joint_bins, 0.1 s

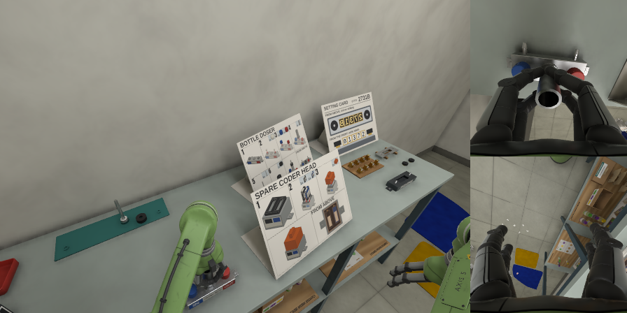R joints 40 -16 87 41 121 147 25, 402 -468 969, 0 0 -100, 57 82 0, 126, tips 18 -74 147, 18 74 147, -18 74 147, -18 -74 147. L joints -14 -27 74 70 71 -160 -147, 429 105 937, 0 0 -100, 62 -79 0, 0, tips 22 2 143, 18 -14 148, -18 1 142, -18 13 147. Torso joints 736. Base. Head 4 36. Camera 119 4 1598, 81 6 -59, 7 -100 0

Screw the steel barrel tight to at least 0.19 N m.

128 128 128 128 128 128 128 255 128 128 128 128 128 128 128 128 128 128 128 128 128 128 128 128 128 128 128 6 128 128 128 128 128 128 128 128 128 128 128 128 128 128 128 128 128 128
